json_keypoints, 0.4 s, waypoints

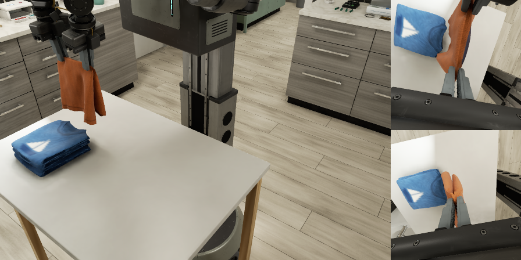R 347 -203 276, -10 6 -99, -99 -13 9, 7. L 330 -87 279, -6 -22 -97, -99 -13 9, 7. Base. Camera 794 781 702, -60 -56 -58, -68 73 0
{"right": {"points": [359.0, -209.9, 395.6, 360.6, -201.4, 275.1, 334.0, -205.0, 277.5]}, "left": {"points": [337.0, -60.9, 395.7, 317.0, -88.7, 279.9, 343.3, -85.1, 277.5]}, "base": [0.0, 0.0, 0.000]}

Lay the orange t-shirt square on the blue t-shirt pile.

{"right": {"points": [359.6, -207.6, 395.6, 361.6, -199.3, 275.1, 334.3, -203.0, 277.5]}, "left": {"points": [337.6, -58.3, 395.5, 317.5, -86.3, 279.8, 344.2, -82.7, 277.4]}, "base": [1.0, 0.0, -0.024]}
